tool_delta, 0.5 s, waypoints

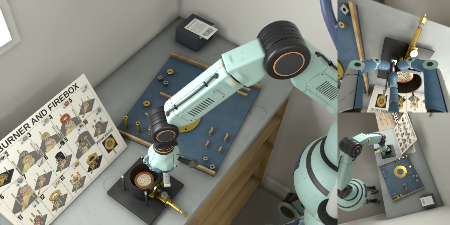R -16 1140 676, 0 100 2, -79 1 -61, 20, tips 0 -18 132, 17 8 132, -15 8 132. Base. Camera 1229, 0 78 62, 100 0 0

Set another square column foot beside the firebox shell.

R500500500500500500512t500494500i504504500m494504500
